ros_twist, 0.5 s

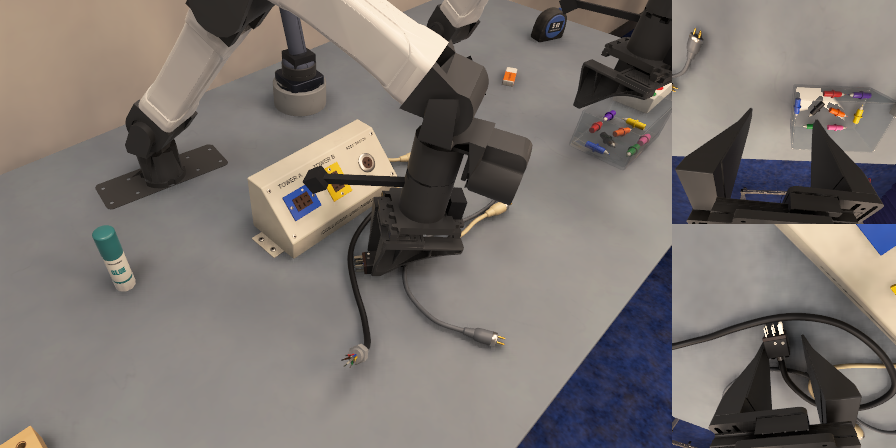R 401 -142 13, -3 -7 -100, -84 54 -2, 42. L 399 296 113, -2 -2 -100, 2 100 -2, 75. Camera 727 -456 513, -57 43 -70, 59 81 2

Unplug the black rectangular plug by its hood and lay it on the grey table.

right_twist: {linear: {x: -0.002, y: -0.001, z: 0.016}, angular: {x: 0.00, y: 0.01, z: 0.00}}
right_gripper: {position: 0.042}
left_twist: {linear: {x: 0.000, y: 0.000, z: 0.000}, angular: {x: 0.00, y: 0.00, z: 0.00}}
left_gripper: {position: 0.075}
